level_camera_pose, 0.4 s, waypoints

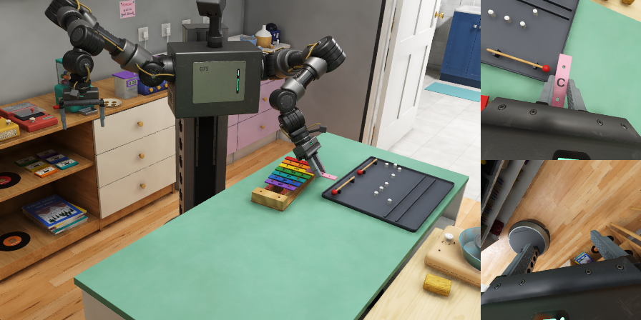R -492 662 1569, 0 100 0, -95 0 -30, 110. L 320 804 1570, 53 79 -33, -52 0 -85, 24. Base. Camera 1688, 2 44 90, 100 -5 0
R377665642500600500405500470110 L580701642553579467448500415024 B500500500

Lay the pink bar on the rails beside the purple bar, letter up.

L546702639553579469451500413000
